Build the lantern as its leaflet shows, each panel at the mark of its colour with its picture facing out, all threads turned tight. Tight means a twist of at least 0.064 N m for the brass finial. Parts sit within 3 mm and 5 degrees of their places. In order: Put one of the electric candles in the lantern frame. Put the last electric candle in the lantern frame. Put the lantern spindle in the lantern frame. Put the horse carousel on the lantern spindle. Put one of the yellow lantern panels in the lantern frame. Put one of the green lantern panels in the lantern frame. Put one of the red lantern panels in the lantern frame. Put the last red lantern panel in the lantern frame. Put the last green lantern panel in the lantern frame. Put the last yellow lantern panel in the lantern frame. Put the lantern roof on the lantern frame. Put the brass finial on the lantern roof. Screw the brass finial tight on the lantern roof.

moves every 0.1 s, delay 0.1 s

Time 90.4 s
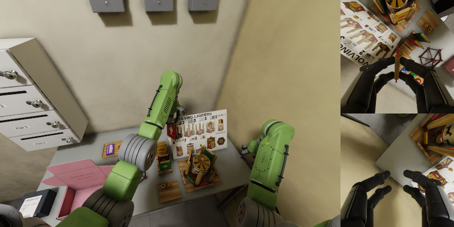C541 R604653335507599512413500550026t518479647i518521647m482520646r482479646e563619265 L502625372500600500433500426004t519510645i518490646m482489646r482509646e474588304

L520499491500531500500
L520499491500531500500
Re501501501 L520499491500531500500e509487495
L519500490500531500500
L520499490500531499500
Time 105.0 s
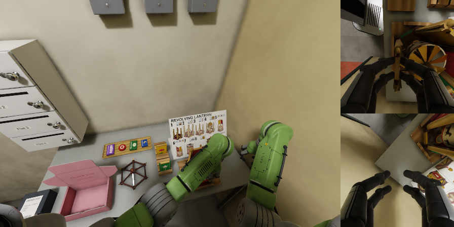C541 R604654335507599512413500550026t518479647i518521647m482520646r482479646e563620266 L550669323500600499476501597005t519511646i518490646m482489646r482510646e491618275

L499490498t500501500i500499500m500499500r500501500
L497481499t500502499i500498499m500498499r500501499
L489475502t500506500i500494500m500495500r500506500
L479474505t500507500i500492500m500493500r500508500
L465483509i500493500
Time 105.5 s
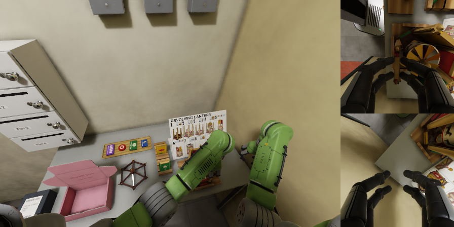C541 R603654335506599512413500550026t518479647i518521647m482520646r482479646e563620265 L548662323500600499476501597013t519515646i518486647m482485646r482513646e489615275

L454494513i500496500
L449500515i500499500
L447502515
L447503515
L448505515
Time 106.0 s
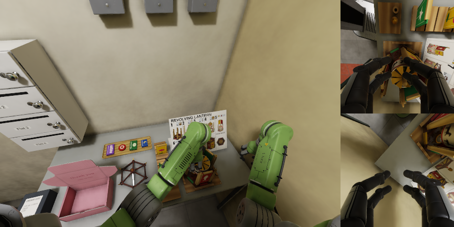C541 R604654335506599512413500550026t518479647i518521647m482520646r482479646e564620265 L524658330501600499476501597024t519520646i518480647m482480646r482520646e476616273

L448507515
L448507514501501501500
L454506512
L464506510
L477508506
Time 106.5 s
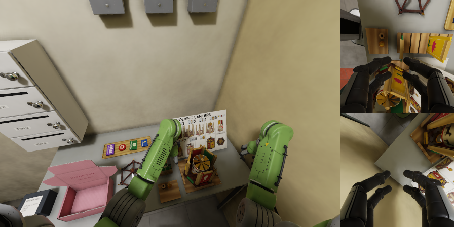C541 R604654335506599512413500550026t518479647i518521647m482520646r482479646e564620265 L498661338501600500477500597024t519520646i518480647m482480646r482520646e464618271

L488510502
L495506500
hold
hold
hold
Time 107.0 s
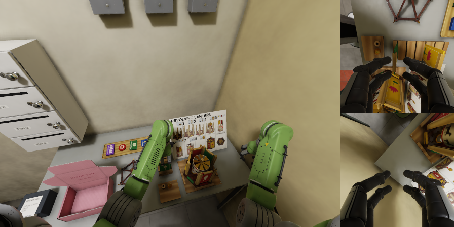C541 R604654335506599512413500550026t518479647i518521647m482520646r482479646e563620265 L491665340500600500477500597024t519520646i518480647m482480646r482520646e462620271

L500505498
L500511497
L500513498
L499511499
L499509500e500510501
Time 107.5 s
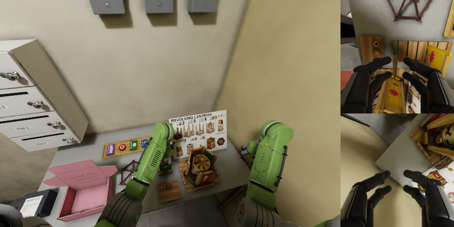C541 R604654335507599512413500550026t518479647i518521647m482520646r482479646e564620265 L491669340500600500477500597024t519520646i518480647m482480646r482520646e462622270

L499508501e500509502
Le500504501
hold
hold
Lt500498500i500503500m500502500r500498500
L499500499t500496500i500505500m500504500r500496500
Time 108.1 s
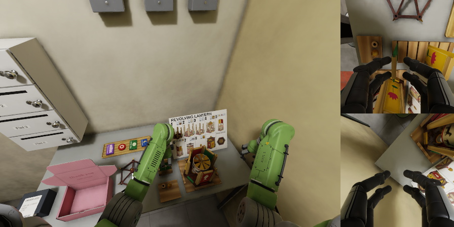C541 R604652335507599512413500550026t518479647i518521647m482520646r482479646e564619266 L491670340500600500477500597024t519520646i518480647m482480646r482520646e462624270

L499500499i500505500m500504500r500496500
Lt500496500i500505500m500504500r500496500
Lt500496500i500505500m500504500r500496500
Lt500496500i500505500m500504500r500496500
Lt500496500i500505500m500504500r500496500
